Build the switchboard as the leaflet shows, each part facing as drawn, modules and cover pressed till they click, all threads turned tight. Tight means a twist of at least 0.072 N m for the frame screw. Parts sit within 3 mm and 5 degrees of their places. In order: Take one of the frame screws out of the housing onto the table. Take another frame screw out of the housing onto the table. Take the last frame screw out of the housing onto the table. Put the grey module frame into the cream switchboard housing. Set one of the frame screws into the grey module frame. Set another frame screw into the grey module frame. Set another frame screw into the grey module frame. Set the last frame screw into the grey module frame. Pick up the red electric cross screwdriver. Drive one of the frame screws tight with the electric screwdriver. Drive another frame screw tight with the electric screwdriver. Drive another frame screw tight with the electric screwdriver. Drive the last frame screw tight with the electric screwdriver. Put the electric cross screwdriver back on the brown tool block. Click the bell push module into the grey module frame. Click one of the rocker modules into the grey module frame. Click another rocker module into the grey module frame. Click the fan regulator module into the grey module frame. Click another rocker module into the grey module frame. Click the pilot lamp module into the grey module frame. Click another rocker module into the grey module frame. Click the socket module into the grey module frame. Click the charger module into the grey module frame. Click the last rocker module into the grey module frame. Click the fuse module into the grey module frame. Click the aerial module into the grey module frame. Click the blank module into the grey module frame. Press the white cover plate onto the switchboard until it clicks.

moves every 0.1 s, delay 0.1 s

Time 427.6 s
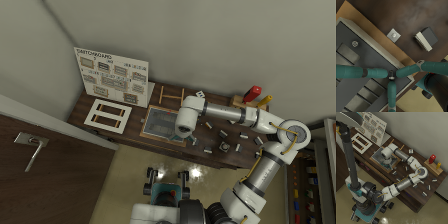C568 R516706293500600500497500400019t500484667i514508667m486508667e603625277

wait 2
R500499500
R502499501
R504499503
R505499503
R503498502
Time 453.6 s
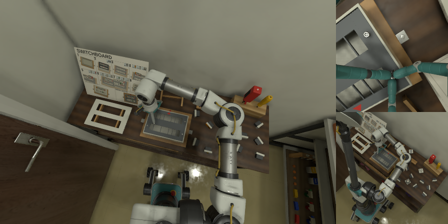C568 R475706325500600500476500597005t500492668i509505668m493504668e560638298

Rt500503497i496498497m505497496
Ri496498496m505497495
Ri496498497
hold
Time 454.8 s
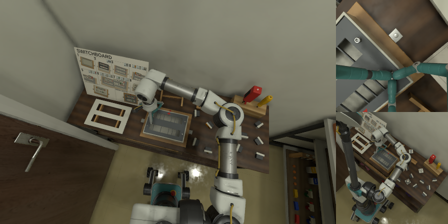C568 R475706326500600500496500600003t500493667i507504667m493504668e559638298

Rt500498500i502501500m498501500
R499499499t500497500i502501500m498501500
Rt500494500i505503500m495503500
Rt500492501i505503501m492504500
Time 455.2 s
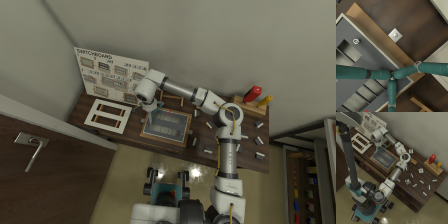C568 R475706325501600500497500600008t500491667i509505667m491505668e559638298

Rm495503500
Ri502501500
hold
hold
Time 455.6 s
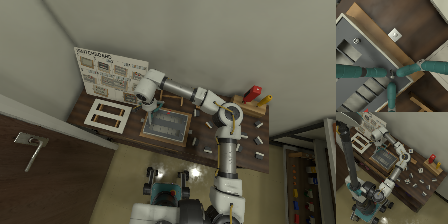C568 R475706325501600500497500600021t500483667i514508668m484509668e559638298

R499499500t500499501
Rt500502500i498499500m503498500
Rt500505500i496498500m505497500
Ri496498500
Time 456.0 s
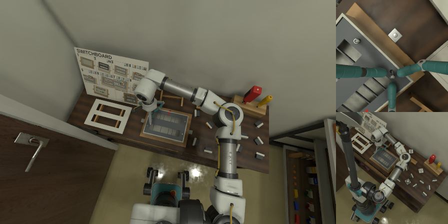C568 R475706326500600500497500600021t500483668i514508667m485509668e559638298

Rt500505500i496498500m505497500
Rt500505500i496498500m505497500
Rt500505500i496498500
Rt500505500i496497500m505497500
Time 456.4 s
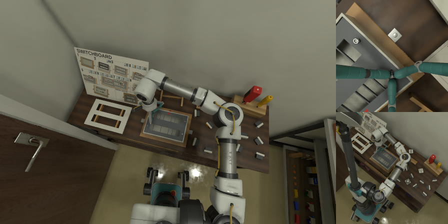C568 R475706326501600500497500600007t500490667i509505667m492505668e559638298

Rt500501499i499499499m502499498
Rt500502498i496498497m505497496
Rt500503497m506497495
Rt500503498m505497496
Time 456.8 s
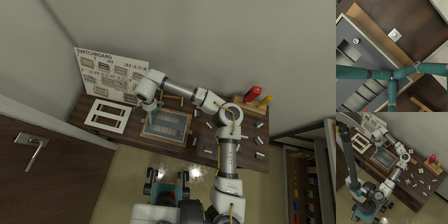C568 R475706326501600500497500600004t500492667i508504667m493504668e559638298

hold
Rt500502499
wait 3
R499499499500501501500
hold
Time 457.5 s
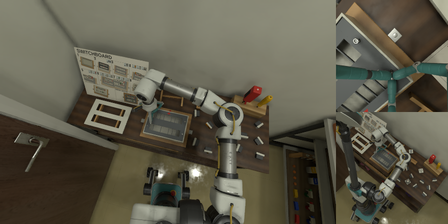C568 R475706326501600500497500600003t500493666i507504666m493504668e559638298

Rt500501499i498499499m504498497
Rt500501500i499500500m501499499
Rt500499500i501500500m499500500
Rt500499500i501501500m499501500
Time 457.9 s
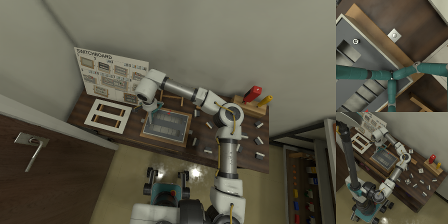C568 R474706326500600500498500600004t500492667i507504667m492504668e559638298

Rt500498500i502501500m498501500
Rt500497500i502501500m498501500
Rt500494500i505503500m495503500
Rt500493500i505503500m494503499
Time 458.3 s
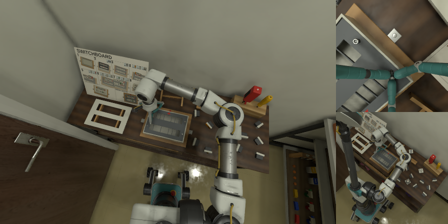C568 R474706326500600500498500600010t500489667i510506667m490505668e559638298

Rt500495501m496503500
Ri502501501
hold
hold
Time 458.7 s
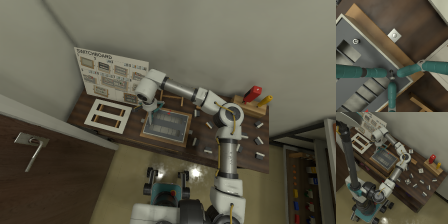C568 R474706326500600500498500600021t500483667i514508667m485509668e559638298

Rt500499500
R498499498
R496499497
R494499496
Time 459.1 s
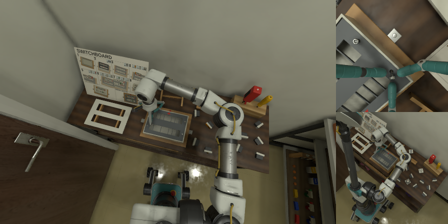C568 R474706325500600500498500600022t500482667i515508668m485509668e559638298

R493499496
R494499497
R495499498
R496497498
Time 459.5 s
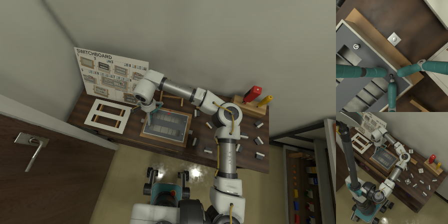C568 R473706325500600500498500600022t500482667i515508668m485509668e558638298

R496495497
R496494496
R496497496
R496499497
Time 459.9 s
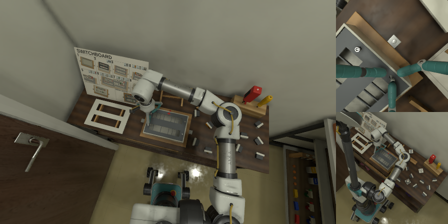C568 R471705324499600500498500600022t500482667i515508668m485509668e557638298

R497500497
hold
R497499497
R497499497m500499500
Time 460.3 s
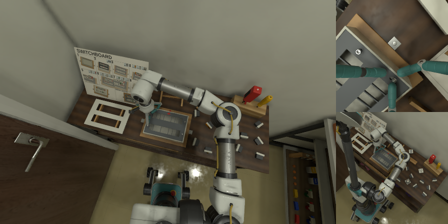C568 R471705323500600500498500600022t500482667i515508668m485509668e556638298

R496498497
R496498497
R496497497
R497497497
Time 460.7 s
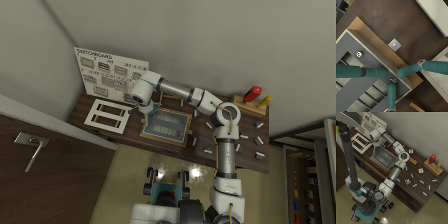C568 R470704323500600500498500600022t500482667i515508668m485508668e556637298

R497497497
R498493498
R500487500
R501481501
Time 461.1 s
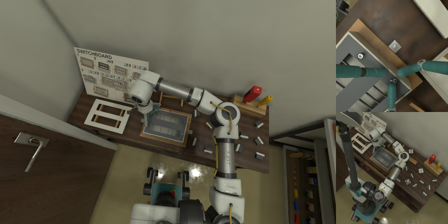C568 R469703322500600500498500600022t500482667i515508668m485508668e555637298

R503478502
R502482502
R501489501
R500495500
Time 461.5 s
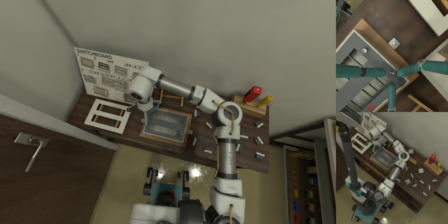C568 R470697323499600500498500600022t500482667i515508668m485508668e556634298

hold
hold
hold
R501507501501494500500
R502515503501489500500
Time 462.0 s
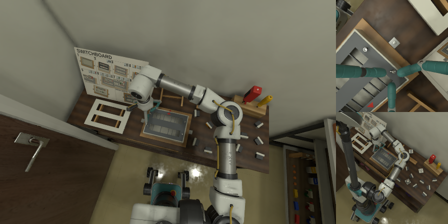C568 R470696323500600500498500600022t500482667i515508668m485508668e556633298

R503522504500487499500
R503521503500488499500
R502515502
hold
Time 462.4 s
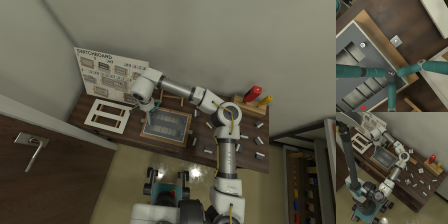C568 R472702324500600500485500599022t500482667i515508668m485508668e556637298

R500501499500499500500
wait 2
R499499499
R500499499
R503500497
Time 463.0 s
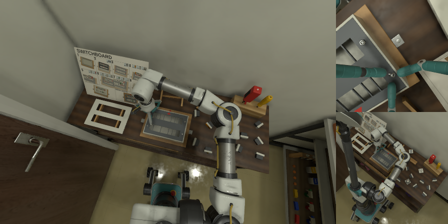C568 R472704324500600500482500598022t500482667i515508668m485508668e557638298

R505500496
R506500496
R504500497
R502500498
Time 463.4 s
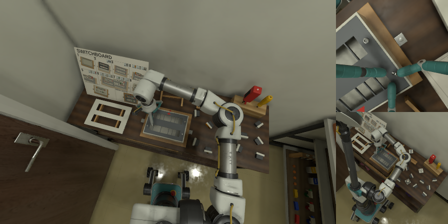C568 R474705324500600500482500598022t500482667i515508668m485508668e559638298

R502500498
hold
R502499498
R502498498
